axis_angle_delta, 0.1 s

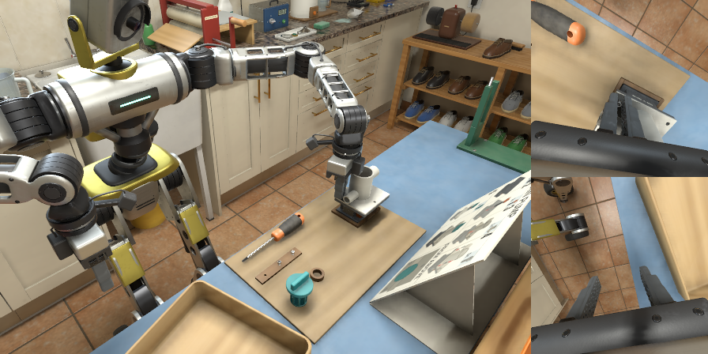R 352 -240 960, 0 0 -100, 100 -1 0, 59. L 461 334 885, 0 -1 -100, -26 97 0, 8. Base. Camera 881 -318 1494, -59 55 -60, 69 73 -1

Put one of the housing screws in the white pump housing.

right position: 0.0 0.0 0.0
left position: 0.0 0.0 -0.1; gripper: 0.0
base: 0.0 0.0 0.0
